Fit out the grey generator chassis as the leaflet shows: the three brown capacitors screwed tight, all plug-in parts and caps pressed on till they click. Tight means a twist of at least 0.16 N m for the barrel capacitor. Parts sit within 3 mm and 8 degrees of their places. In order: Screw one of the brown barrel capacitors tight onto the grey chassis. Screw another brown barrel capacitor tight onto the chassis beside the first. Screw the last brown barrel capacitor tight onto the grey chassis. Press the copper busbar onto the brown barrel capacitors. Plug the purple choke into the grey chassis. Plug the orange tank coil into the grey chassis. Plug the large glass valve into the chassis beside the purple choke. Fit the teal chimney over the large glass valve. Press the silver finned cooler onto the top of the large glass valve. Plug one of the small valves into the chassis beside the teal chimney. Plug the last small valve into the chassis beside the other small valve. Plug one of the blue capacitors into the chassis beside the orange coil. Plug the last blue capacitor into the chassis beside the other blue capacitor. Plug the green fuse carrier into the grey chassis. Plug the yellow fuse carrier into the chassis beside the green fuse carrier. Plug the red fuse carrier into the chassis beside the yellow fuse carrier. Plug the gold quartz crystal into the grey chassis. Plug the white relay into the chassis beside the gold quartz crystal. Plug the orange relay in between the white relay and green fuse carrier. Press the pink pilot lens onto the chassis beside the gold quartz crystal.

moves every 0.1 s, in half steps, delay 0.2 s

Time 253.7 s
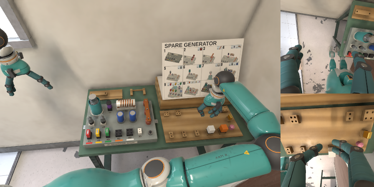C549 R588675369500600501600500509024t500479645i512520646m488520646e587611296 L384628367500600499598500518126t500575645i512426647m488426647e344597310

R584510516 L500500500
R572512514
R554518512
R540524508
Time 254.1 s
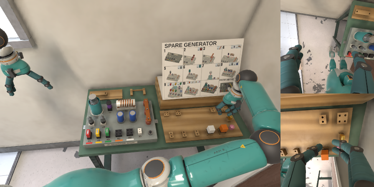C549 R607677372499600501600501509024t500479645i512520646m488520646e588615300 L384628367500600499598500518126t500575645i512426647m488426647e344597310

R528522506502500500500
R518516504
R508508502
hold
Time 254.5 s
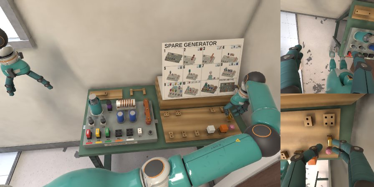C549 R617681374499600502600500509024t500479645i512520646m488520646e587618306 L384628367500600499598500518126t500575645i512426647m488426647e344597310

R500500500
R500500500
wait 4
R500514500
R502528500498500498500
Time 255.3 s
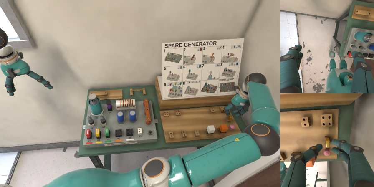C549 R618682374500600502600500509024t500479645i512520646m488520646e587618306 L384628367500600499598500518126t500575645i512426647m488426647e344597310

R502528500
R500518498500500500500
R500508498
hold
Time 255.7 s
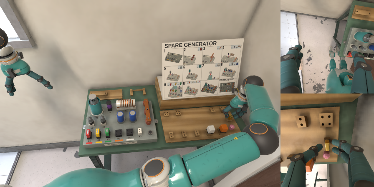C549 R618687374500600501600500509024t500479645i512520646m488520646e587618307 L384628367500600499598500518126t500575645i512426647m488426647e344597310

hold
Rt500504500i500496500m500496500
Rt500505500
Ri500496500m500496500
Rt500505500i500496500m500496500
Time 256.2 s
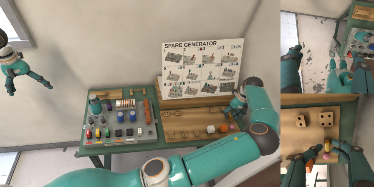C549 R618687374500600501600500509020t500481645i512518646m488518646e587618307 L384628367500600499598500518126t500575645i512426647m488426647e344597310

Rt500505500i500496500m500496500
Rt500505500i500496500m500496500
Rt500501500i500499500m500499500
Rt500512494i500491496m500491496
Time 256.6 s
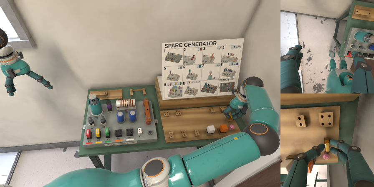C549 R618687374500600501600500509011t500486646i512514647m488514647e587618307 L384628367500600499598500518126t500575645i512426647m488426647e344597310

Rt500524487i500482492m500482492
Rt500529482i500477488m500477488
R500498500t500529482i500476488m500476488
R500484500i500475487m500475487
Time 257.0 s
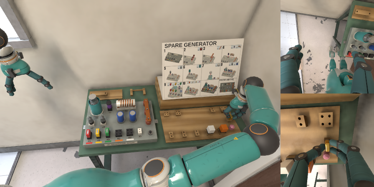C549 R618687374500600501600500509007t500488645i512513646m488513646e587618307 L384628367500600499598500518126t500575645i512426647m488426647e344597310

R496466500t500529482
R480460496
R458462492
R430472486
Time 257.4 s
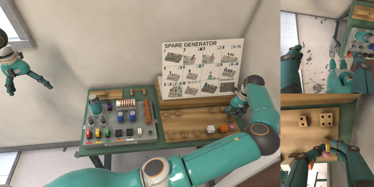C549 R617683374500600501600500509006t500489644i512513646m488513646e587617305 L384628367500600499598500518126t500575645i512426647m488426647e344597310

R408484482
R390490478e502486460
R380490476
R376488476
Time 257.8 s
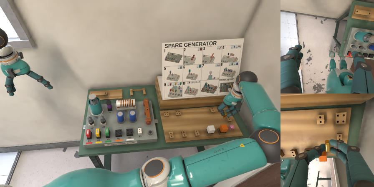C549 R603678372501600502600499509006t500489644i512513646m488513646e587613299 L384628367500600499598500518126t500575645i512426647m488426647e344597310

R376488476
R376488476
R376488476
R376488476
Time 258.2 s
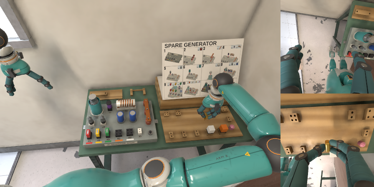C549 R573675366501600502600499509006t500489644i512513646m488513646e587610293 L384628367500600499598500518126t500575645i512426647m488426647e344597310

R376488478e502518538
R374488478
R376488478
R378490476
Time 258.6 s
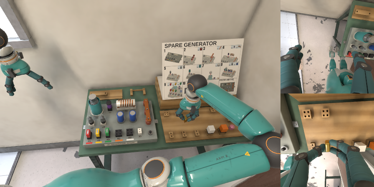C549 R549673361500600501600500509006t500489644i512513646m488513646e587612297 L384628367500600499598500518126t500575645i512426647m488426647e344597310

R384490478
R394490480
R406494482
R418500486
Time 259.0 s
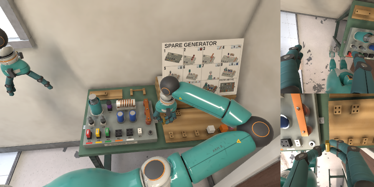C549 R522670356500600501600500509006t500489644i512513646m488513646e584618315 L384628367500600499598500518126t500575645i512426647m488426647e344597310

R430508488e456514568
R444518490
R458524492
R472522494
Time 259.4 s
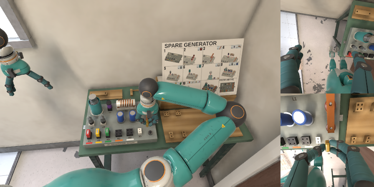C549 R502671353500600501600500509006t500489644i512513646m488513646e573623336 L384628367500600499598500518126t500575645i512426647m488426647e344597310

R482516496
R492508498
hold
hold
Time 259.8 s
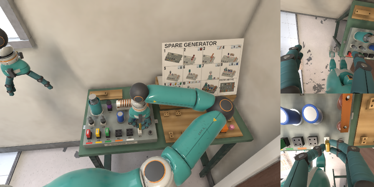C549 R497675352499600500600501509006t500489644i512513646m488513646e570626340 L384628367500600499598500518126t500575645i512426647m488426647e344597310

R500500500
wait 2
R500504500500502496500
R500508500500502488500
R498508500500502488500t500528483i500474487m500474487
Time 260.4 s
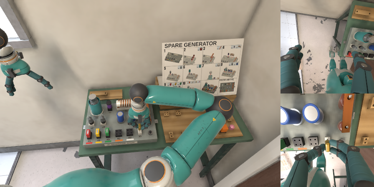C549 R497675352499600500600501509006t500489644i512513646m488513646e570626340 L384628367500600499598500518126t500575645i512426647m488426647e344597310

R498510500
R500512500500500498500
R500512498
R500512500
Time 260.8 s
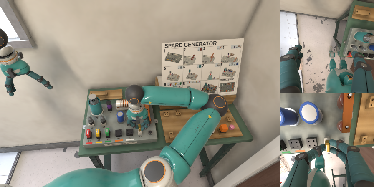C549 R497678352506600500600494507006t500489644i512512646m488512646e567627344 L384628367500600499598500518126t500575645i512426647m488426647e344597310

R500512500
R500510500
R500510500
R500512500
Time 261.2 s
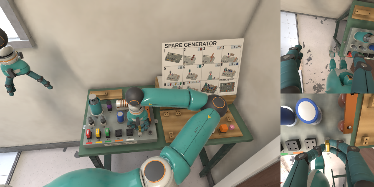C549 R497680351506600500600494508006t500489644i512512646m488512646e567628344 L384628367500600499598500518126t500575645i512426647m488426647e344597310

R500516500
R500520500
R500524500t500529482i500475488m500475488
R500524500
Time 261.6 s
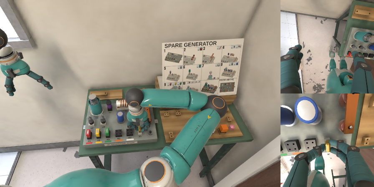C549 R496681351506600501600494508006t500489644i512513646m488513646e567629344 L384628367500600499598500518126t500575645i512426647m488426647e344597310

R500500502
hold
hold
hold
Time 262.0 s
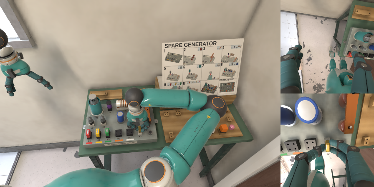C549 R496681351506600500600494508006t500490644i512513646m488513646e566629344 L384628367500600499598500518126t500575645i512426647m488426647e344597310

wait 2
Rt500518490i500484493m500484493
R500500500t500503499i500497499m500497499
Rt500499500i500501500m500501500
R500496502t500498500i500502500m500502500
R500484500t500497500i500503500m500503500
R504468500t500494500i500506500m500506500
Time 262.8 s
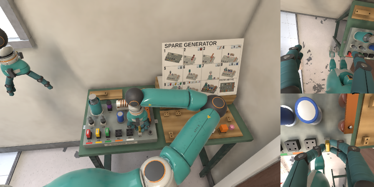C549 R496680351506600500600494508010t500487644i512515646m488515646e566629344 L384628367500600499598500518126t500575645i512426647m488426647e344597310

R516454500t500486500i500512500m500512500
R534450502t500488501i500510500m500510500
R560462502500500502500t500491501
R586478504
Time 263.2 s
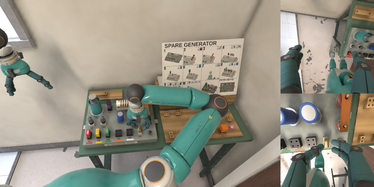C549 R499673351506600500600494508028t500478645i512523646m488523646e569624340 L384628367500600499598500518126t500575645i512426647m488426647e344597310

R608494504500500502500
R618506504500500502500
R622510504500500502500
R624510506e526460370
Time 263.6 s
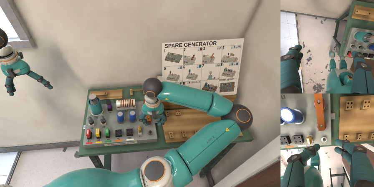C549 R516669352504600501600496508038t500472645i512527646m488527646e581620323 L384628367500600499598500518126t500575645i512426647m488426647e344597310

R626512504500498502500e512468388
R624512504e504476408
R620510506500500502500
R614510506
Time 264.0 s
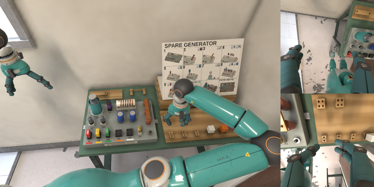C549 R546671353502600501600498508038t500472645i512527646m488527646e587610290 L384628367500600499598500518126t500575645i512426647m488426647e344597310

R604508504500498500500
R594508504500498500500
R582508504e500504486
R570510502500500500500
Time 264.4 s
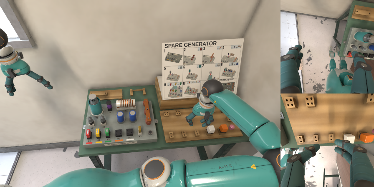C549 R568673354501600500600499508038t500472645i512527646m488527646e587608283 L384628367500600499598500518126t500575645i512426647m488426647e344597310

R554514502
R538520502500500500500
R520524502
R506522500
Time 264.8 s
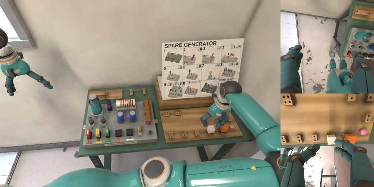C549 R584675355500600500600500509038t500472645i512527646m488527646e587608281 L384628367500600499598500518126t500575645i512426647m488426647e344597310

R500512500
hold
hold
hold
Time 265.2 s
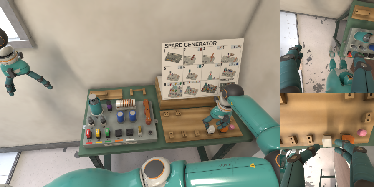C549 R586679355500600500600500509038t500472645i512527646m488527646e587609281 L384628367500600499598500518126t500575645i512426647m488426647e344597310

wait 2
R500516502
R500528504502502500500
R498528502
R498518500500500500500
